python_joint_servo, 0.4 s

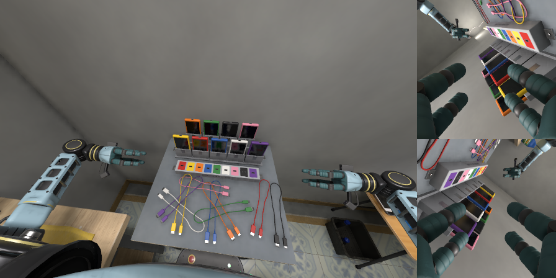R joints -3 55 2 80 134 -92 -135, 413 -322 152, 10 97 -21, -58 22 79, 42, tips 19 -29 131, 19 29 131, -19 29 131, -19 -29 131. L joints -3 50 8 80 127 -96 -131, 413 321 153, 11 -97 -21, 58 23 -78, 42, tips 19 29 131, 19 -29 131, -19 -29 131, -19 29 131. Torso joints 742. Base. Camera 142 8 619, 66 9 -75, 13 -99 0
right.servo_j([-0.053, 0.968, 0.038, 1.393, 2.335, -1.610, -2.353])
right.gripper.move(0.042)
right.move_thumb(0.019, -0.029, 0.131)
right.move_index(0.019, 0.029, 0.131)
right.move_middle(-0.019, 0.029, 0.131)
right.move_ring(-0.019, -0.029, 0.131)
left.servo_j([-0.044, 0.869, 0.143, 1.396, 2.222, -1.674, -2.293])
left.gripper.move(0.042)
left.move_thumb(0.019, 0.029, 0.131)
left.move_index(0.019, -0.029, 0.131)
left.move_middle(-0.019, -0.029, 0.131)
left.move_ring(-0.019, 0.029, 0.131)
torso.move(0.742)
base.move(0.000, 0.000, 0.000)

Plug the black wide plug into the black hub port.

right.servo_j([-0.033, 0.962, 0.024, 1.378, 2.329, -1.613, -2.351])
right.move_thumb(0.019, -0.029, 0.130)
left.servo_j([-0.025, 0.867, 0.130, 1.381, 2.217, -1.676, -2.293])
base.move(-0.002, 0.000, -0.001)
